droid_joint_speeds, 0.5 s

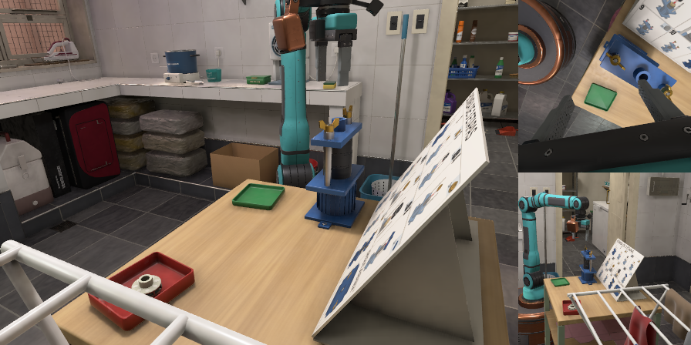R joints -14 -8 96 0 92 78, 555 119 1080, 0 0 -100, 90 44 0, 90. Camera 1333 107 1170, -91 -18 -36, -18 98 -5

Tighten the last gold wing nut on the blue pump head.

[0.12, -0.05, 0.03, 0.00, 0.02, -0.12, 0.19]
